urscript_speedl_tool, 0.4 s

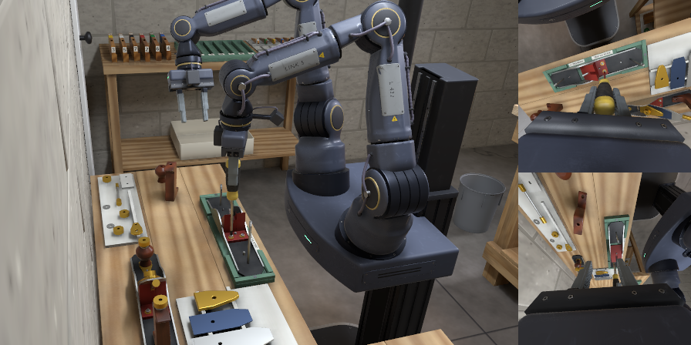R -138 517 1260, 16 87 -48, 95 0 30, 46. L -25 558 1029, 0 100 0, -7 0 -100, 29. Base. Camera 1612, 3 47 88, 100 -6 0

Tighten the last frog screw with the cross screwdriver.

speedl(in_tool([0.000, 0.000, 0.000, 0.00, 0.00, 0.00]), a=5) # right
rq_move(149) # right
speedl(in_tool([-0.001, -0.001, 0.002, 0.00, 0.01, 0.50]), a=5) # left
rq_move(254) # left
set_base([0.000, 0.000, 0.000])
